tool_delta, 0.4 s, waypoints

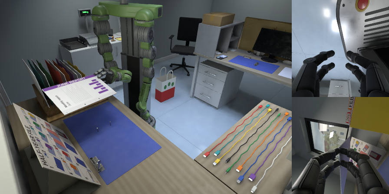R -281 485 951, -58 -35 -73, -39 91 -13, 0, tips 18 -7 146, 18 6 145, -18 6 145, -18 -7 146. L 33 1172 1345, 26 94 24, -71 2 70, 29, tips 18 23 146, 18 -22 147, -18 -22 147, -18 22 147. Base. Camera 1576, 1 55 84, 100 -1 0

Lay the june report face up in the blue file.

R450597401474516510500t500527482i500465476m500465476r500536475 L500500500500500500501t500500501i500499500m500499500r500501500
